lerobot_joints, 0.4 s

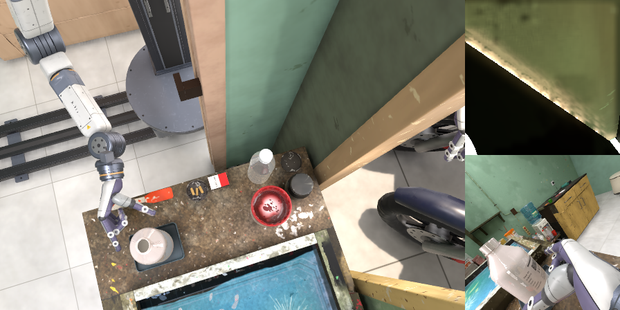R joints -1 16 -18 92 -53 -27 150, 607 -216 93, 83 48 -30, 50 -86 2, 72, tips 15 -13 123, 15 105 124, 6 44 75, -10 41 67, -22 39 62. L joints 56 39 -5 86 39 -103 1, 624 427 409, 0 0 -100, -100 0 0, 96, tips 15 12 123, 21 -106 124, 4 -106 125, -13 -107 122, -28 -104 102. Torso joints 722. Camera 716 -7 1092, -21 8 -97, 30 95 1
{"right_j1.pos": -0.9, "right_j2.pos": 15.9, "right_j3.pos": -17.6, "right_j4.pos": 92.3, "right_j5.pos": -53.0, "right_j6.pos": -27.2, "right_j7.pos": 149.9, "right_grip.pos": 75, "right_thumb_x.pos": 15.4, "right_thumb_y.pos": -12.8, "right_thumb_z.pos": 122.8, "right_index_x.pos": 15.2, "right_index_y.pos": 105.4, "right_index_z.pos": 123.8, "right_middle_x.pos": 6.0, "right_middle_y.pos": 43.6, "right_middle_z.pos": 75.1, "right_ring_x.pos": -9.8, "right_ring_y.pos": 40.5, "right_ring_z.pos": 67.2, "right_little_x.pos": -21.8, "right_little_y.pos": 38.8, "right_little_z.pos": 62.0, "left_j1.pos": 55.9, "left_j2.pos": 38.7, "left_j3.pos": -4.7, "left_j4.pos": 86.0, "left_j5.pos": 39.2, "left_j6.pos": -102.9, "left_j7.pos": 1.2, "left_grip.pos": 100, "left_thumb_x.pos": 15.0, "left_thumb_y.pos": 12.0, "left_thumb_z.pos": 123.1, "left_index_x.pos": 21.1, "left_index_y.pos": -105.7, "left_index_z.pos": 124.2, "left_middle_x.pos": 4.0, "left_middle_y.pos": -106.2, "left_middle_z.pos": 125.3, "left_ring_x.pos": -12.6, "left_ring_y.pos": -106.9, "left_ring_z.pos": 121.5, "left_little_x.pos": -28.2, "left_little_y.pos": -104.4, "left_little_z.pos": 102.2, "t1.pos": 721.7}

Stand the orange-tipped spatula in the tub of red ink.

{"right_j1.pos": 0.4, "right_j2.pos": 23.9, "right_j3.pos": -22.8, "right_j4.pos": 95.5, "right_j5.pos": -41.9, "right_j6.pos": -30.5, "right_j7.pos": 141.1, "right_grip.pos": 47, "right_thumb_x.pos": 15.4, "right_thumb_y.pos": 6.9, "right_thumb_z.pos": 118.7, "right_index_x.pos": 15.2, "right_index_y.pos": 87.7, "right_index_z.pos": 121.6, "right_middle_x.pos": 6.1, "right_middle_y.pos": 43.6, "right_middle_z.pos": 74.0, "right_ring_x.pos": -10.1, "right_ring_y.pos": 40.4, "right_ring_z.pos": 66.5, "right_little_x.pos": -20.9, "right_little_y.pos": 38.3, "right_little_z.pos": 60.7, "left_j1.pos": 55.9, "left_j2.pos": 38.7, "left_j3.pos": -4.7, "left_j4.pos": 86.0, "left_j5.pos": 39.2, "left_j6.pos": -102.9, "left_j7.pos": 1.2, "left_grip.pos": 100, "left_thumb_x.pos": 15.0, "left_thumb_y.pos": 12.0, "left_thumb_z.pos": 123.1, "left_index_x.pos": 21.1, "left_index_y.pos": -105.6, "left_index_z.pos": 124.2, "left_middle_x.pos": 4.0, "left_middle_y.pos": -106.2, "left_middle_z.pos": 125.3, "left_ring_x.pos": -12.6, "left_ring_y.pos": -106.9, "left_ring_z.pos": 121.5, "left_little_x.pos": -28.2, "left_little_y.pos": -104.4, "left_little_z.pos": 102.2, "t1.pos": 721.7}
